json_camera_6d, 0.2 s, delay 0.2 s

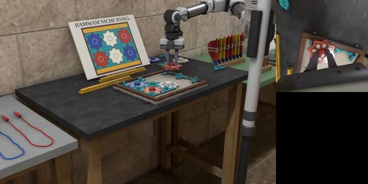R 168 -144 1625, 2 94 34, 95 9 -30, 27. Base. Camera 504, -2 -94 -34
{"arm": {"position": [0.168, -0.144, 1.625], "rotation": [0.316, -0.333, 0.888, 0.948, 0.087, -0.305], "gripper": 0.027}, "base": [0.000, 0.000, 0.000]}

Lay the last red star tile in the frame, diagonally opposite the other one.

{"arm": {"position": [0.146, -0.125, 1.605], "rotation": [0.324, -0.328, 0.887, 0.946, 0.095, -0.310], "gripper": 0.025}, "base": [0.000, 0.000, 0.000]}
